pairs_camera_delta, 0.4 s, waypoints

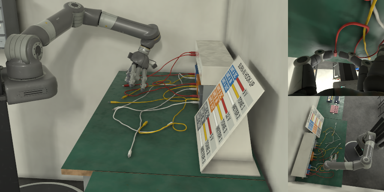R -76 -61 1727, -41 91 10, 32 24 -92, 15, tips 0 -20 158, 30 125 157, 0 18 160, -30 123 158. Base. Camera 560, 0 -94 -35

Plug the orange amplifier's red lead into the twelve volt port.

position x=+0 y=+8 z=+3 rotation rx=+0.0 ry=+0.0 rz=-0.1 grip=+1 thumb thumb_x=+0 thumb_y=+0 thumb_z=+0 middle middle_x=+0 middle_y=+0 middle_z=+0 ring ring_x=+0 ring_y=+2 ring_z=-2 | base forward=+0 left=+0 turn_left=+0.0
